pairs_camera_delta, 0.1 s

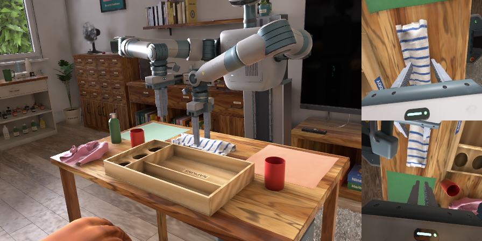R -78 -32 1308, 6 96 28, -64 25 -73, 16. L 90 77 1266, 6 96 28, 64 -25 73, 64. Base. Camera 460, -6 -96 -28

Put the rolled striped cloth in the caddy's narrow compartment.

R: position x=+0 y=+0 z=+0 | L: position x=+0 y=+5 z=+1 | base forward=+0 left=+0 turn_left=+0.0
